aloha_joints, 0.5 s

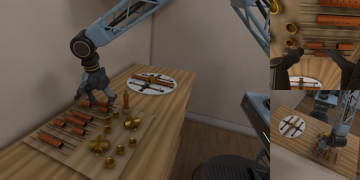R joints -20 42 -11 81 -5 60 23, 811 115 62, -2 -20 -98, 99 -15 2, 61, tips 0 -43 176, 30 124 157, 0 41 178, -30 125 157. Torso joints 326. Base. Camera 498 631 437, 25 -85 -47, -96 -29 1
[-0.341, 0.737, -0.187, 1.421, -0.082, 1.050, 0.396, 0.40, 0.000, -0.043, 0.176, 0.030, 0.124, 0.157, 0.000, 0.041, 0.178, -0.030, 0.125, 0.157, 0.326, 0.000, 0.000, 0.000]

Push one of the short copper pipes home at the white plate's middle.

[-0.343, 0.765, -0.187, 1.441, -0.079, 1.005, 0.411, 0.37, 0.000, -0.040, 0.176, 0.030, 0.124, 0.157, 0.000, 0.037, 0.178, -0.030, 0.125, 0.157, 0.327, 0.000, 0.000, 0.000]
